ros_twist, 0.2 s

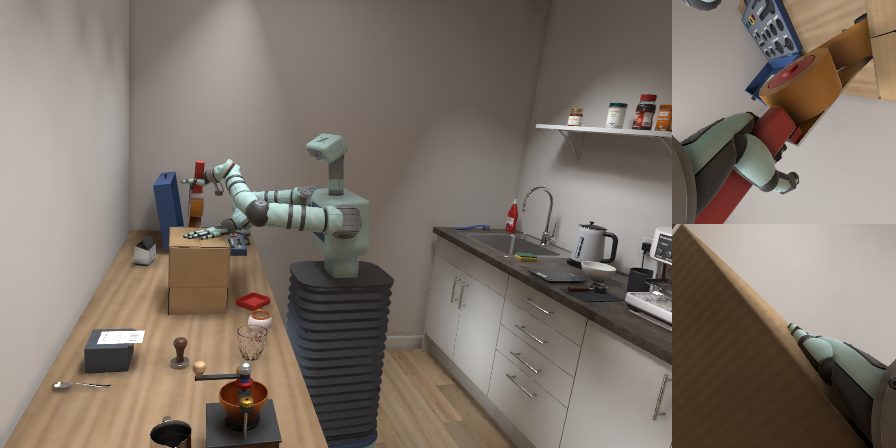R 532 2 204, 43 17 -88, 83 31 47, 25, tips 47 87 62, 22 121 82, 4 129 86. L 603 -159 423, 97 -8 -23, 13 96 23, 0, tips 4 -16 103, 16 -29 70, 5 -27 67. Base. Camera 634 1809 733, -31 -92 -21, -95 30 9

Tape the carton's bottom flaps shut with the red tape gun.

right_twist: {linear: {x: 0.000, y: 0.000, z: 0.000}, angular: {x: 0.00, y: 0.00, z: 0.00}}
right_gripper: {position: 0.009}
right_thumb: {thumb_x: 0.006, thumb_y: -0.005, thumb_z: 0.000}
right_index: {index_x: 0.003, index_y: -0.011, index_z: 0.014}
right_middle: {middle_x: 0.000, middle_y: 0.000, middle_z: 0.000}
left_twist: {linear: {x: -0.001, y: 0.074, z: 0.036}, angular: {x: -0.37, y: -0.01, z: -0.02}}
left_gripper: {position: 0.001}
left_thumb: {thumb_x: 0.000, thumb_y: 0.000, thumb_z: 0.000}
left_index: {index_x: 0.000, index_y: 0.000, index_z: 0.000}
left_middle: {middle_x: 0.000, middle_y: 0.000, middle_z: 0.000}
cmd_vel: {linear: {x: 0.000, y: 0.000}, angular: {z: 0.00}}
